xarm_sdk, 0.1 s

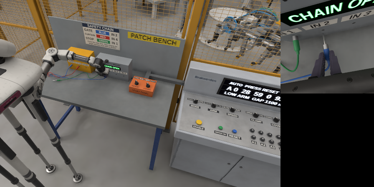R 745 -304 971, 41 1 -91, 2 -100 -1, 12. Base. Camera -384 -934 1994, 69 18 -70, 29 -96 4
arm.set_servo_cartesian([744.6, -304.4, 970.9, -179.6, -24.1, 0.7])
arm.set_gripper_position(95)
base.move(0.0, 0.0, 0.0)

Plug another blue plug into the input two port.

arm.set_servo_cartesian([755.9, -306.1, 971.1, -179.7, -24.4, 0.8])
arm.set_gripper_position(0)
base.move(0.2, 0.0, 0.0)
